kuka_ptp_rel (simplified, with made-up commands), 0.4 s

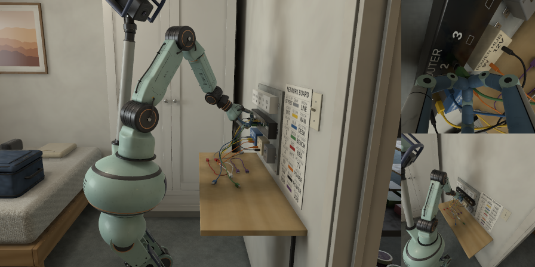R joints -28 21 117 -104 34 -43, 559 159 1031, 76 -17 -62, -59 22 -78, 0, tips 0 -7 131, 8 3 133, -7 3 134. Torso joints 285. Base. Camera -144 -1226 1344, 29 93 -23, 96 -30 1

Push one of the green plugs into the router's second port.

PTP_REL {A1 0.95, A2 0.73, A3 -1.53, A4 0.31, A5 -0.86, A6 -1.18}
GRIP(3.9)
